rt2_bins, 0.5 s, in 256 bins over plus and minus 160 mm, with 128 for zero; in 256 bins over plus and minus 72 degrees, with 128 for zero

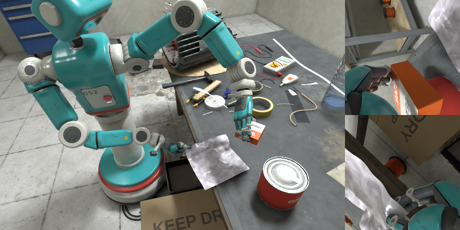R 308 267 17, 30 93 21, 6 20 -98, 0, tips 11 27 81, 16 36 82, 4 35 82, -6 27 41, -14 26 37. L 385 422 133, 47 40 -79, -64 77 0, 57, tips 12 3 82, 15 -64 82, 3 -64 83, -8 -77 76, -19 -75 63. Camera 733 180 552, -75 8 -66, 19 98 -10

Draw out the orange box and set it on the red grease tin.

0 128 128 128 128 128 128 254 128 128 128 128 128 128 128 128 128 128 128 128 128 128 128 212 149 126 128 128 158 89 128 128 128 128 128 128 128 128 128 128 128 128 128 128 128
